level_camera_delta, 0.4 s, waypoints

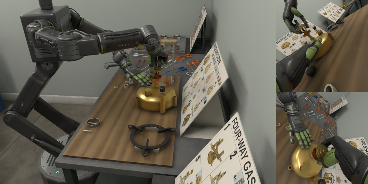R 56 428 1010, 0 100 1, 40 0 92, 35, tips 15 21 124, 24 74 125, 6 68 123, -10 40 62, -21 40 56. L -36 574 1117, 25 91 -34, -52 42 74, 30, tips 55 -104 74, 27 -143 96, 5 -154 101, -18 -145 97, -40 -123 85. Base. Camera 601, -3 46 89, 100 5 0

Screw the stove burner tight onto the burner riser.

R500498500499577500484t503526493i498484497m500494499r500501495l500501497 L498516503507499506485t500500500i500501502m502528522r501501502l500500500 B500500500
